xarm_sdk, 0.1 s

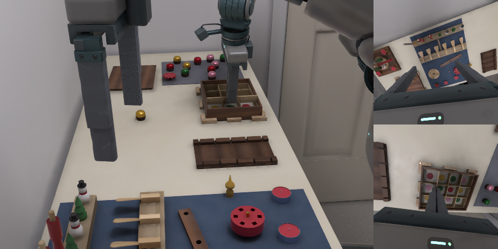R 460 -195 43, 2 -15 -99, 17 -97 15, 2. L 583 432 303, 0 0 -100, 0 -100 0, 128. Base. Camera 438 910 563, 11 -87 -48, -99 -12 -3
right.set_servo_cartesian([460.2, -195.3, 43.4, 171.5, 0.1, 10.2])
right.set_gripper_position(11)
left.set_servo_cartesian([582.8, 431.6, 302.7, 179.9, 0.1, 0.0])
left.set_gripper_position(850)
base.move(0.0, 0.0, 0.0)

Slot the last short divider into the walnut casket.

right.set_servo_cartesian([457.9, -189.5, 40.6, 172.0, 0.0, 10.0])
right.set_gripper_position(0)
left.set_servo_cartesian([582.7, 431.8, 302.7, 179.9, 0.1, 0.0])
base.move(-0.1, 0.1, 0.0)
